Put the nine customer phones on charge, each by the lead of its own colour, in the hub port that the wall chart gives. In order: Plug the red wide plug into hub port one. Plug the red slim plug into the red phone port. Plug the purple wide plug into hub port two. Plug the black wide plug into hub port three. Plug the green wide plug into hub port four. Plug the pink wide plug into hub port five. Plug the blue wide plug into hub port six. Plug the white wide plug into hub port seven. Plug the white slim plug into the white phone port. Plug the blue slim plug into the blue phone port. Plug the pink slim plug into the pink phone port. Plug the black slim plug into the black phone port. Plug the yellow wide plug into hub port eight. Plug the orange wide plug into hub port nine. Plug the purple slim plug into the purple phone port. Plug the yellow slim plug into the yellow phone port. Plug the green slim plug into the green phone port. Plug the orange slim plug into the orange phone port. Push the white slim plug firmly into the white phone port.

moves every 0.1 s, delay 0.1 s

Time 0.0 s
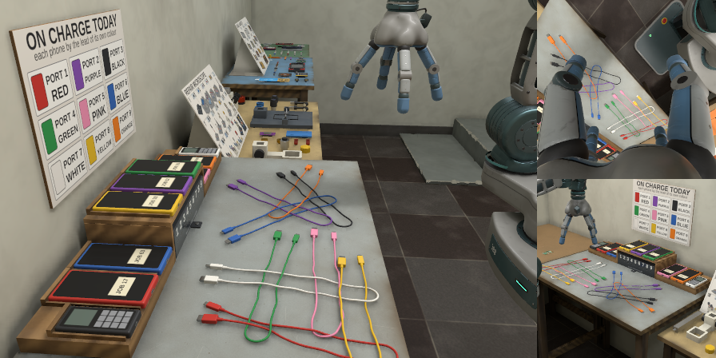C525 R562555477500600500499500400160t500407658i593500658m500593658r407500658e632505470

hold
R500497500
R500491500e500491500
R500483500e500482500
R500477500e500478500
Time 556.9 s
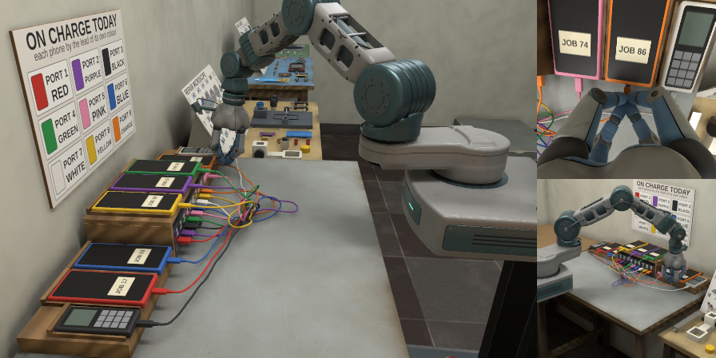C525 R468618540484598492566516573000t500488658i515500657m500505655r489500655e521517500

hold
R498499501
R496500501
R496500500
R496499500
R495499500
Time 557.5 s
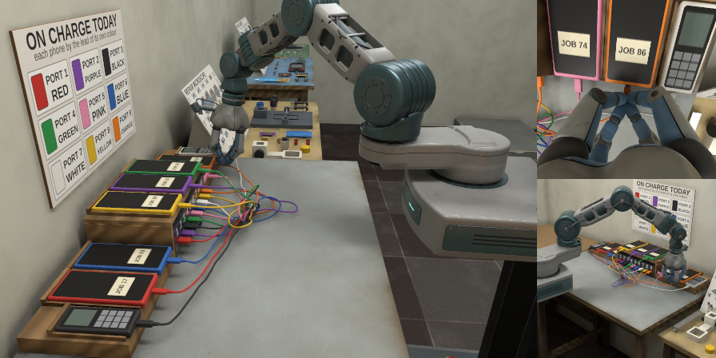C525 R468618540485598492566516573000t500488658i515500657m500505655r489500655e520518501

hold
R495499500
hold
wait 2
R495500500501499504500
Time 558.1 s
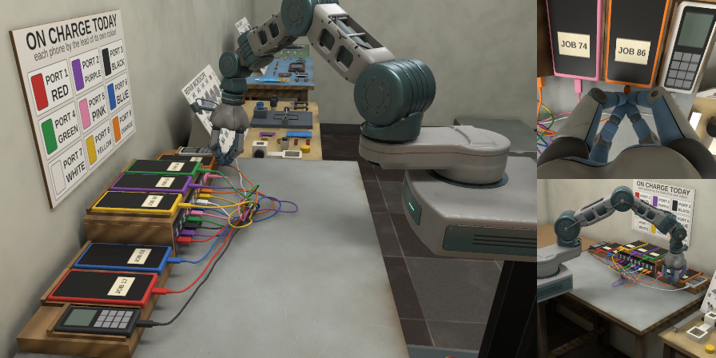C525 R468618540485599492567516573000t500488658i515500657m500505655r489500655e520518501

R495502500501499509500
R494500500501500507500
R492498500500500498500
R490496501500499492500
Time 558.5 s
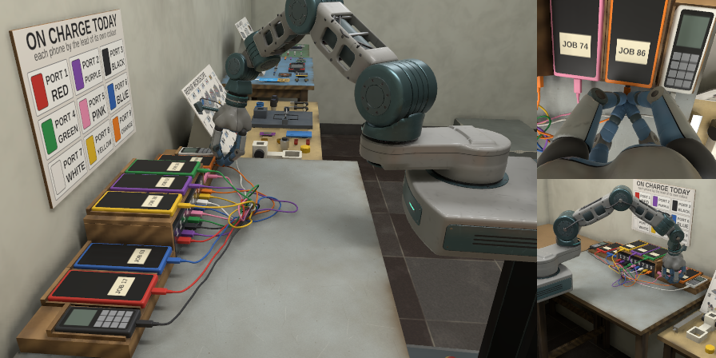C525 R468619540479597493566520573000t500487658i515500657m500505655r489500655e522517501

R491496501500499490500
R493497500
R496500500500500504500
R497501499501500509500
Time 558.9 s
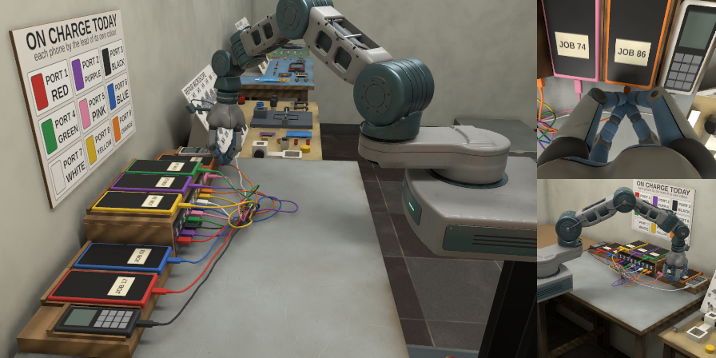C525 R467618541492599492567512573000t500487658i515500657m500505655r489500655e518519501

R497500499
hold
hold
R496499500500499502500
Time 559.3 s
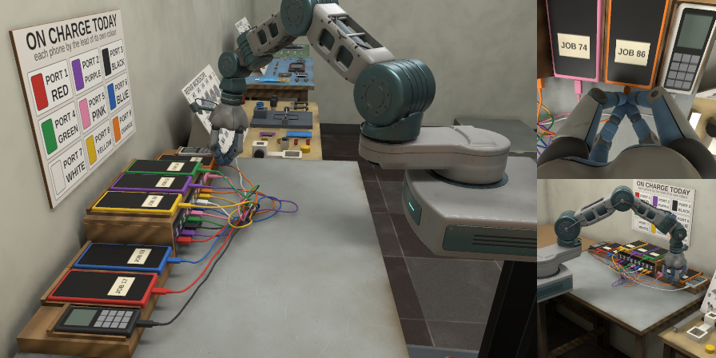C525 R467618540485599492567516573000t500487658i515500657m500505655r489500655e520518501

R496501500500499507500
R495503500500499511500
R492500501496500504500
R490497502492500494500
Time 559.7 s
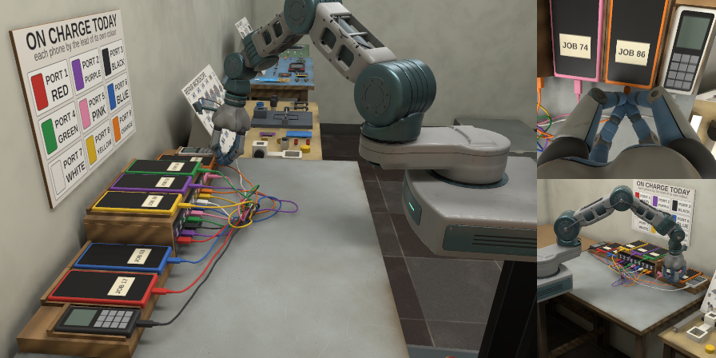C525 R467619540478597492565521573000t500487658i515500657m500505655r489500655e522517502

R489496501498500489500
R492496499506500489500
R495498497511500498500
R497502497511500508500
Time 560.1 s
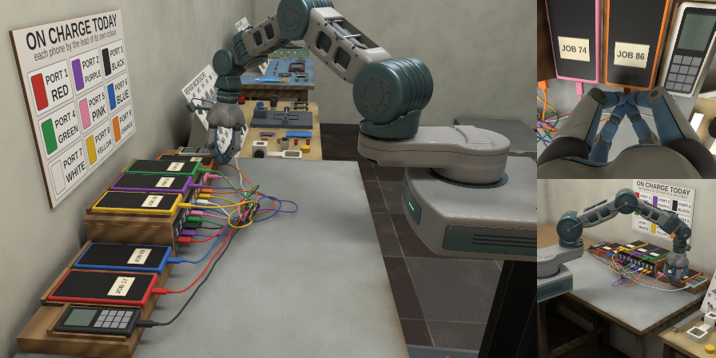C525 R466617541492599490568513572000t500487658i514500657m500505655r489500656e517520503

R497503499504500514500
R495503501496500514500
R491501501495500504500
R489498501498500495500
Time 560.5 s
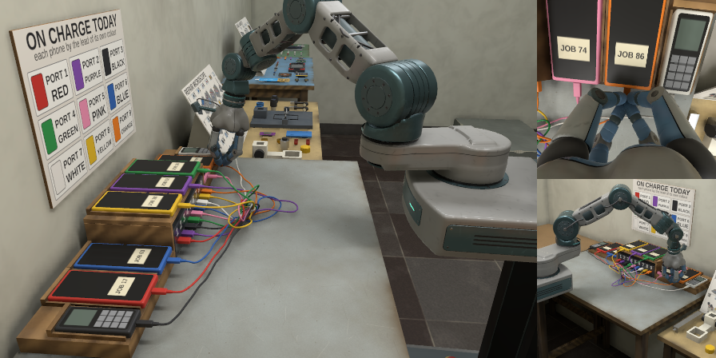C525 R467619540478597495567519572000t500487658i514500657m500505655r489500655e522516500

R489497500500499495500
R490499500500499499500
hold
hold
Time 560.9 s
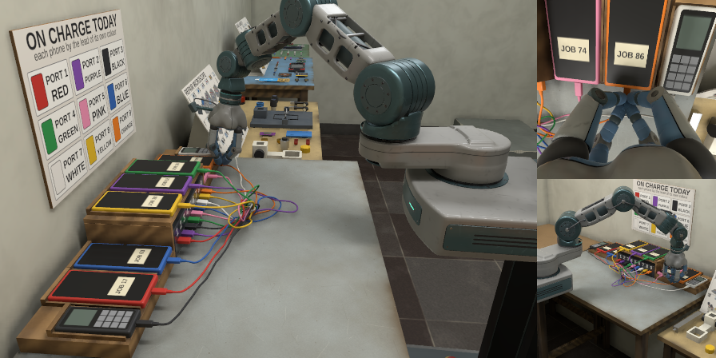C525 R466618541485599492568516572000t500487658i514500657m500505655r489500655e519518502

R498500500501500501500
R497499499501500502500t500526483i465500474m500470475
R498499499t500519488i473500482m500479484r523500484
R498499499t500505495i491500494m500498496r506500496
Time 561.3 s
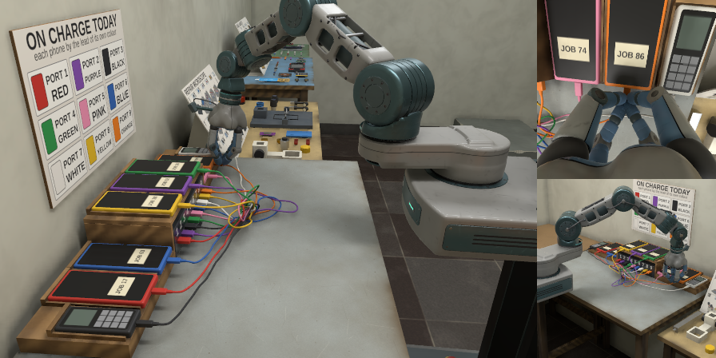C525 R466618540485599492568516572000t500487658i514500657m500505655r489500656e519518501

R498500499t500494499i504500500m500513502r493500501
R499497500t500493500i506500501m500514503r491500502
R500495500t500492501i507500501m500512503
R503495500t500496501i505500501
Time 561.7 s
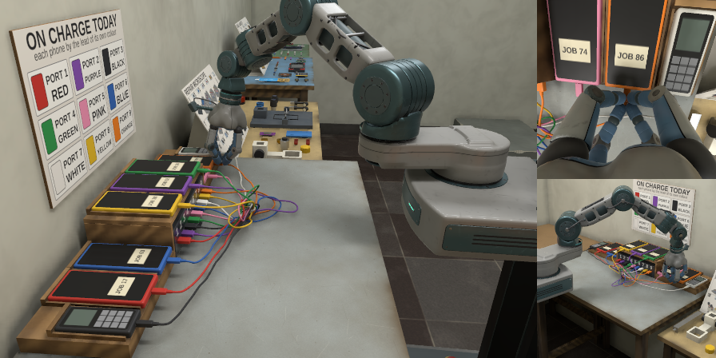C525 R466617540484598492568516572011t500483656i516500656m500514656r484500656e520517501

R505492500t500499500i502500500
R506488500
R508483500t500501500i499500500
R509482499
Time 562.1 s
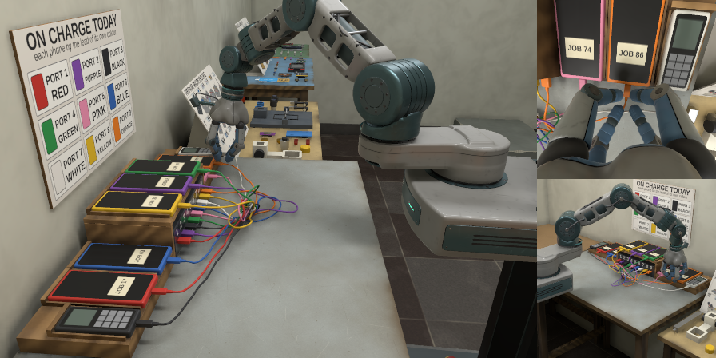C525 R468614540484598493568517572022t500479657i521500657m500520658r480500657e521514500

R506488499
hold
R500503499
hold
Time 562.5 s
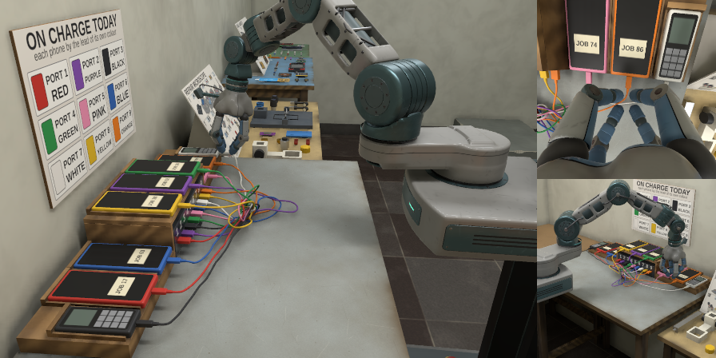C525 R470609540484598492568517572021t500480657i520500657m500520658r480500657e524511498

hold
R499501513502501497500t500499500i501500500m500501500r499500500
R499502526503503494500
R499503534503505492500
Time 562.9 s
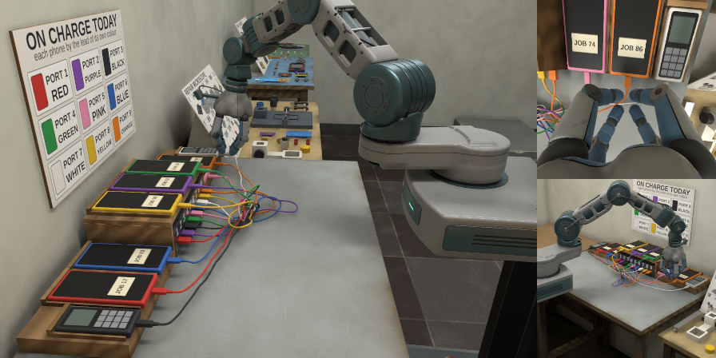C525 R470609542485599494568515572021t500480657i520500657m500520658r480500658e523512499

R499503535504506491500
R499503530504505492500
R499502523503503494500
R499501513
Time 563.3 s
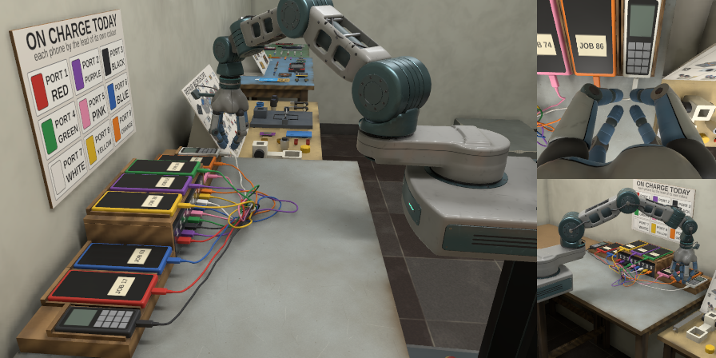C525 R470611556497600499575503567023t500479657i521500657m500521658r479500657e518520507

hold
hold
hold
R500502498504500503500t500501500i499500500m500498499r501500500
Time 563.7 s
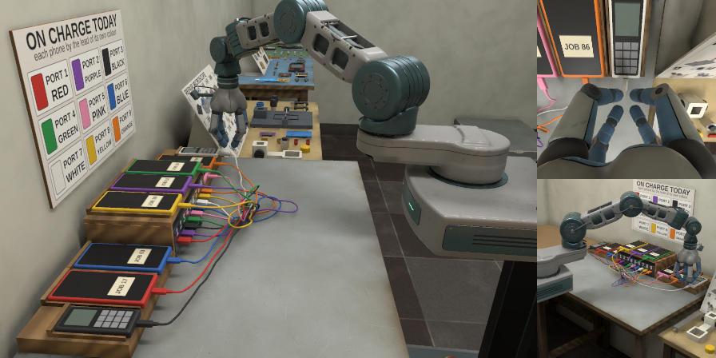C525 R470611559500600500575500566023t500479657i521500657m500521658r479500657e517523509

R501505496509500506500m500499500
R501505494511500508500
R501505495511500508500
R502506496511501508500
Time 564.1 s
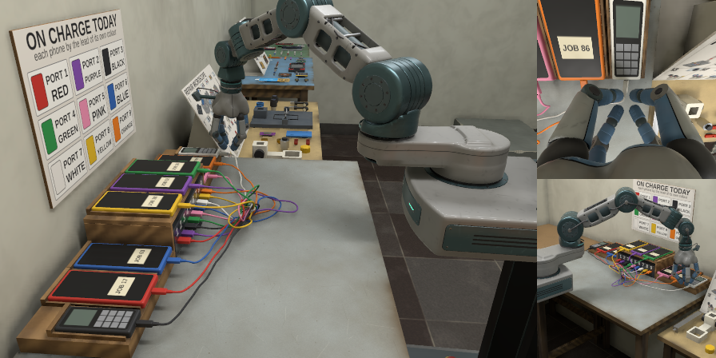C525 R470613558492599510575499566021t500480657i520500657m500520658r480500657e518518503

R501506495510501508500
R500505496508501507500
R500506498506501505500
R500507500504500503500
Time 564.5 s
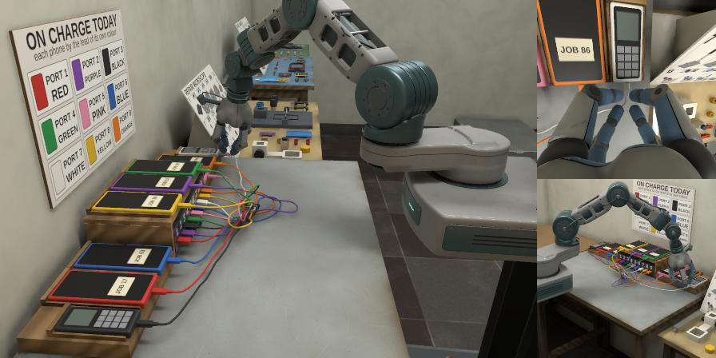C525 R470615557481595524576499565021t500480657i520500657m500520658r480500657e521514495

R499507501
R498506502
R499505502
hold
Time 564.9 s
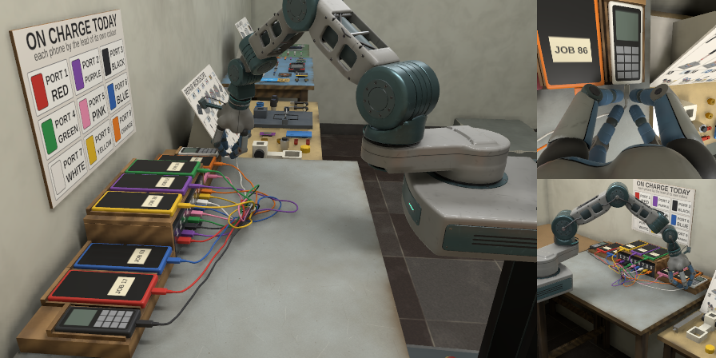C525 R469618557479594528576498565021t500480657i520500657m500520658r480500657e521515495

hold
hold
R499501500
Rt500505500i495500500m500494500r505500500
hold
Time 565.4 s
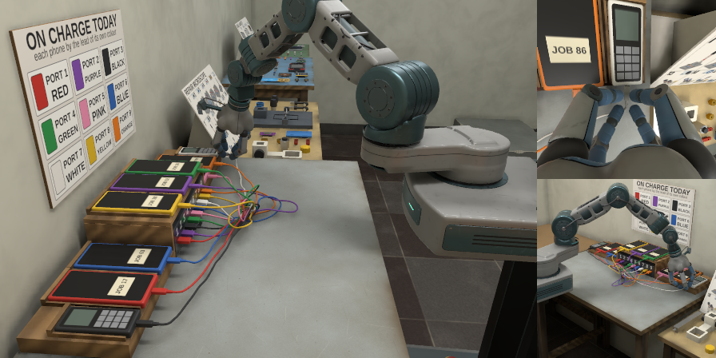C525 R469619558479594528576498565021t500480657i520500657m500520658r480500657e521515495

R500500500t500505500i495500500m500494500r505500500
Rt500505500i499500500m500494500r505500500
Rt500500499i501500500m500494500r505500500
Rt500499500m500494500r505500500
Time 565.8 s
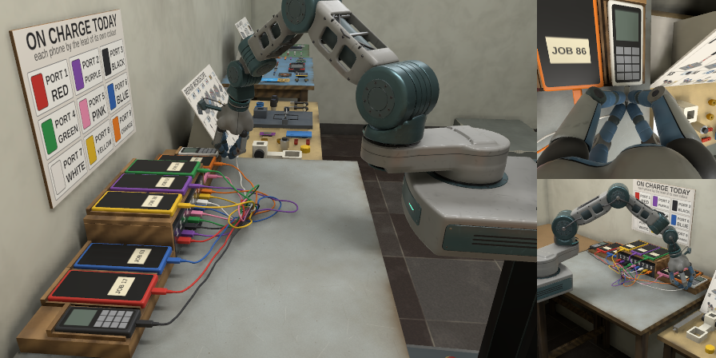C525 R469619558479594528576498565009t500485658i517500658m500514658r486500658e521515495

Rm500499499r505500500
Rt500505498i492500496m500491495r507500496
Rt500507497i490500496m500489494r509500495
hold
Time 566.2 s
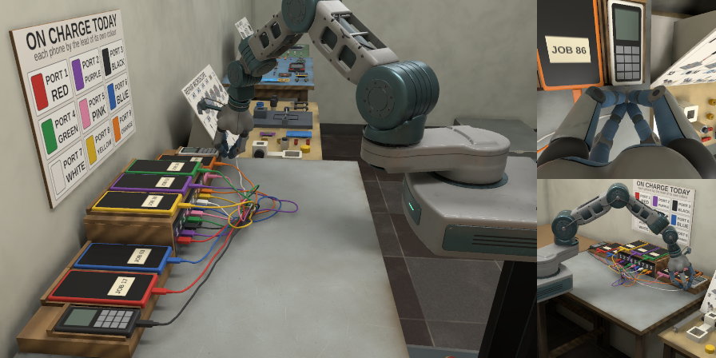C525 R469619558479594528576498565006t500486657i515500657m500511658r489500658e521515495

hold
Ri494500497m500492496r506500496
Rt500502501i498500501m500497501r503500501
Ri503500501m500496501
Rt500503501m500497500
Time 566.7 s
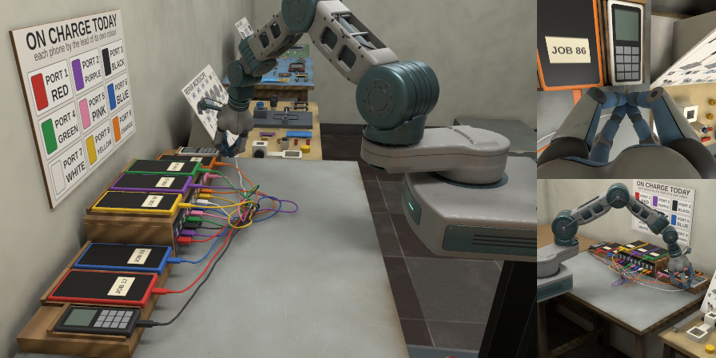C525 R469619558479594528576498565001t500488657i513500656m500508657r491500657e521515495

Rt500505500m500493499r507500499
Rt500506499r508500498
Rt500507499
Rt500509498m500495497
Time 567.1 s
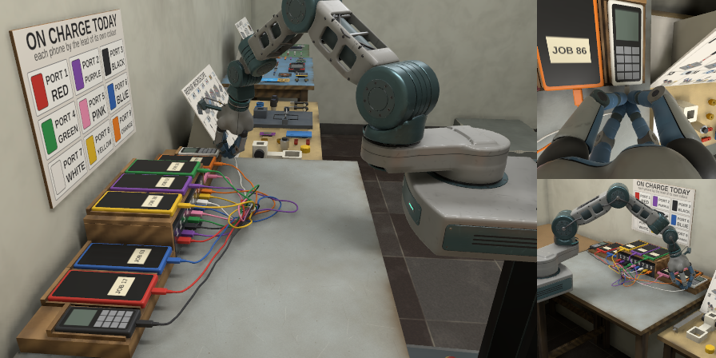C525 R469619558479594528576498565000t500489659i516500657m500508660r490500660e521515495

Rt500509498m500495497r509500497
Rt500510495i492500497m500485492r516500492
R500500501t500510494i490500496m500483492r518500491
R500499501t500511494i490500496m500482491r519500490
R500499500t500511494
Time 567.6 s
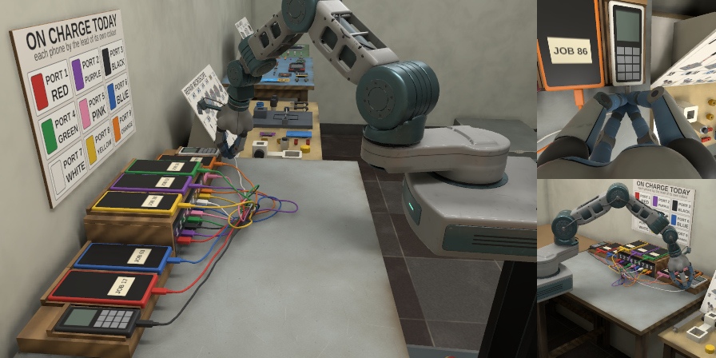C525 R469619557479594528576498565000t500491660i514500657m500508660r489500661e521515495

R500499500t500512494i490500495m500482490r520500489
Rt500508495i496500498m500491493r512500492
Rt500513492i489500494m500479488r523500487
Rt500514492i488500493m500478487r524500486
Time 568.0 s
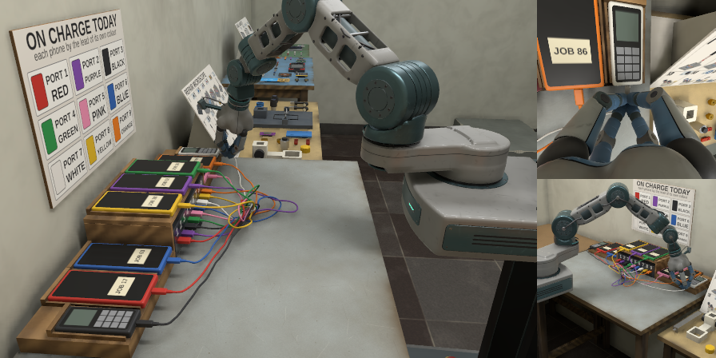C525 R469618557479594528576498565000t500491660i513500657m500508660r489500661e521515495

Rt500515492i487500492m500477487r525500486
Ri486500492m500476486r526500485
Rt500516491i485500492m500475485r527500484
hold
R501501501
Rt500519489i482500489m500471482r531500481
Ri481500489m500470481
Rt500516491i486500492m500475485r527500484
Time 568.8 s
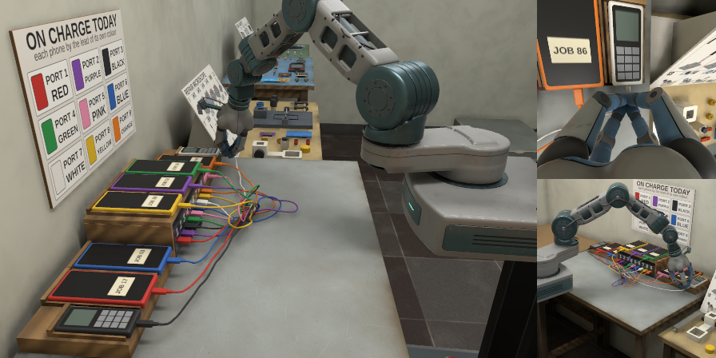C525 R469618557479594528576498565000t500491659i511500656m500508660r490500661e521515495

R500500501t500519489i482500489m500471481r531500480
Rt500516491i485500491m500475484r527500483
R501500501t500504495i495500496m500491491r512500491
R502499501t500490499i508500501m500509497r493500496
Rt500484500i512500502m500516498r487500497
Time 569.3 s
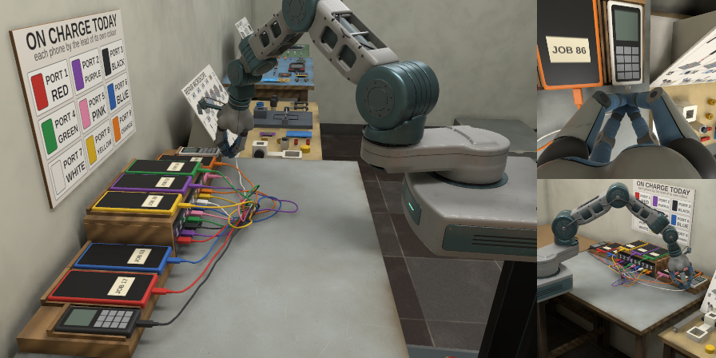C525 R470618558479594528576498565000t500490658i512500656m500509659r489500660e521515495

Rt500487500i511500502m500514499
hold
hold
hold
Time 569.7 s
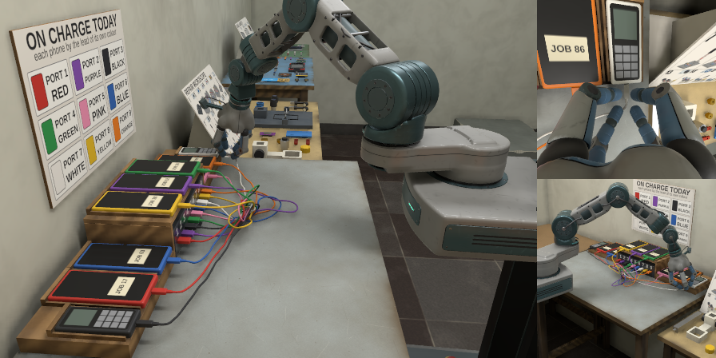C525 R470618558479594528576498565028t500476658i523500657m500523658r477500658e521515495

hold
R500503501497500499500
R500506502495500498500
R501507503494501498500
R501505502495501499500
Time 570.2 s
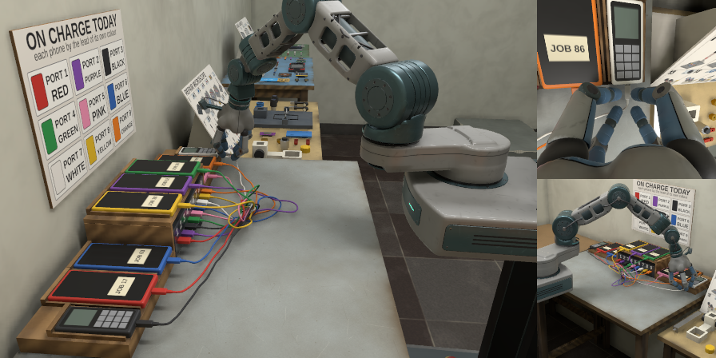C525 R470619558480595524576500565028t500476658i523500657m500523658r477500658e521516497

R501503501497500500500
hold
Rr498500500
hold
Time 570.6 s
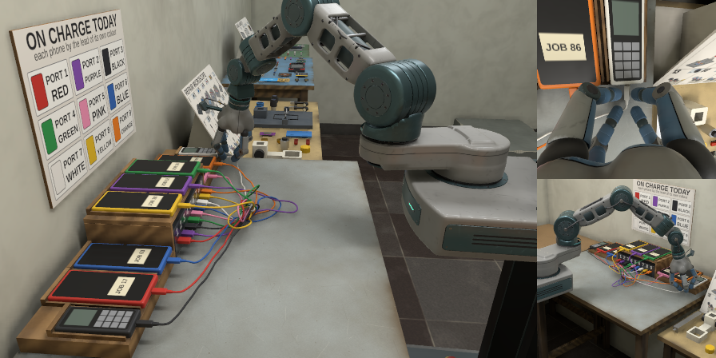C525 R470621559481596519577502564028t500476658i523500657m500523658r478500657e520518500

Rr497500501
hold
Rt500505500i495500500m500495500r502500501
Rr503500501
Rt500505500i495500500m500495500r504500501
Rt500506500i495500500m500495500r505500500
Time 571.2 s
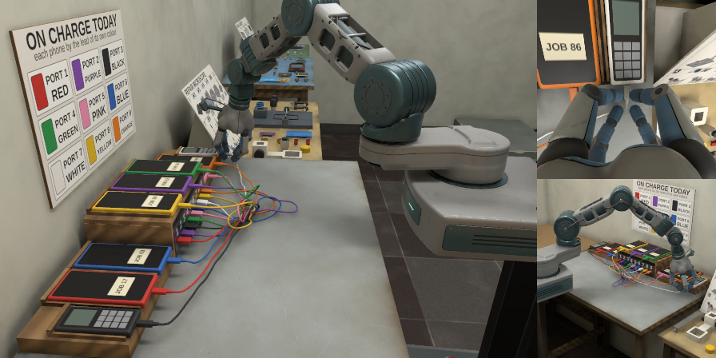C525 R470621559481596519577502564020t500480658i520500658m500520658r479500658e521518500

Rt500505500i499500500m500495500r506500500
Rt500501500m500495500r507500499
Ri500500499m500495500r507500499
Rm500494500r507500499
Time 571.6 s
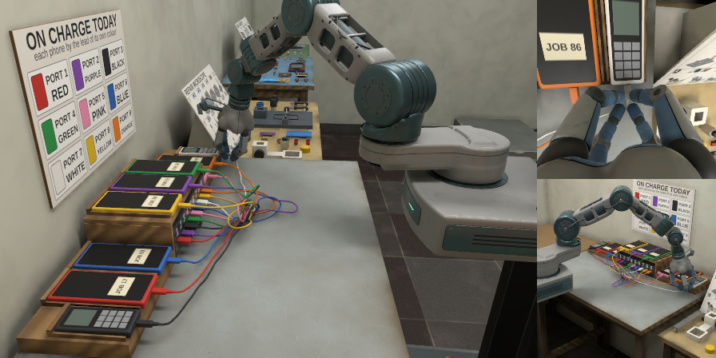C525 R470621559481596519577502564013t500483658i520500658m500515658r484500658e521517500

Rm500494499r507500499
Rm500493499r507500499
Rm500492499r508500499
Rr503500499
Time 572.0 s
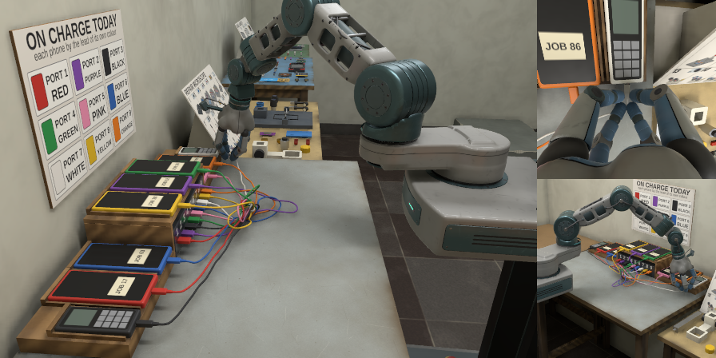C525 R470621559481596519577502564011t500482658i520500658m500512659r487500659e521517500

Rt500506497i492500497m500489494r511500494
Rt500516492i478500489m500475484r526500484
Rt500524485i466500478m500463471r538500472
Rt500520489i473500483m500468477r533500477
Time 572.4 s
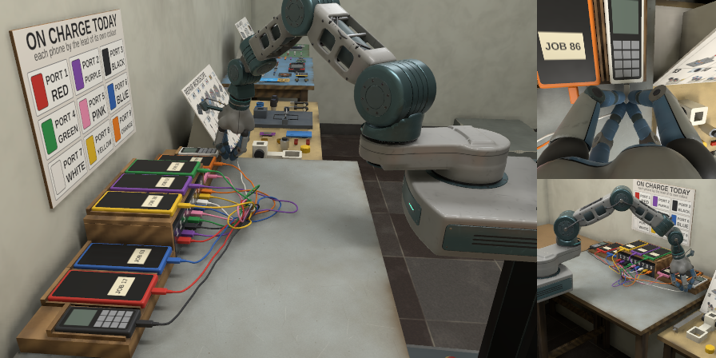C525 R470621559481596519577502564007t500484657i516500656m500510659r489500659e521517500

Rt500518490i476500485m500471480r530500480
Rr529500480
Rt500520489i473500482m500468477r532500477
Rt500522487i470500479m500465473r535500473
Rt500524485i467500476m500462470r538500470
hold
R497500501
R495500501
R495500501500500500500
R494499500
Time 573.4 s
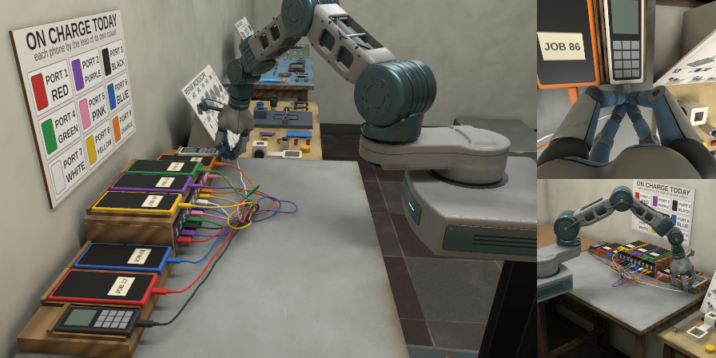C525 R470621559482596519577502564005t500485656i515500656m500509658r490500658e520518500

hold
R494499500
hold
R493500501
hold
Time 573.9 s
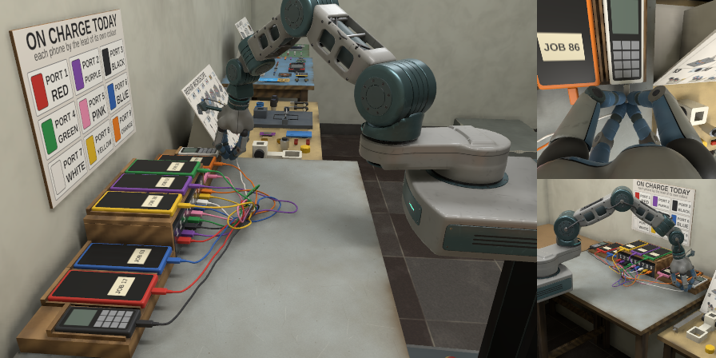C525 R470621559482597519577502564005t500485656i515500656m500509658r490500658e520518500

hold
hold
R493500500501499503500
R493501500501499506500
